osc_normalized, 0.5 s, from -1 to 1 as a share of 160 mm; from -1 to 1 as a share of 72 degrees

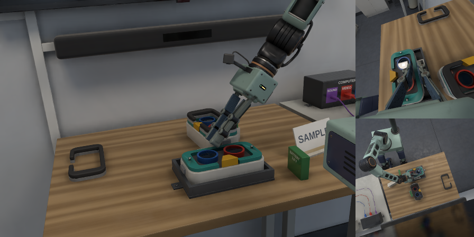R 403 246 89, -7 64 -77, 100 8 -2, 17. Camera -322 452 409, 93 -15 -34, -18 -98 -7

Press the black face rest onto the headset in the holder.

[0.107, 0.557, 0.149, -0.001, -0.006, -0.295, 0.12]
